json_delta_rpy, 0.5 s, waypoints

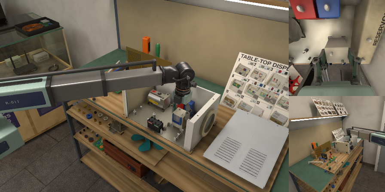R 714 -514 93, 0 0 -100, 0 -100 0, 59. Base. Camera -32 -926 829, 61 52 -60, 63 -77 -2

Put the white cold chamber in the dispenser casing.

{"arm": {"position": {"x": -0.1, "y": -0.1, "z": -8.9}, "grip": 0.51}, "base": {"forward": -0.2, "left": 0.0, "turn_left": 0.0}}
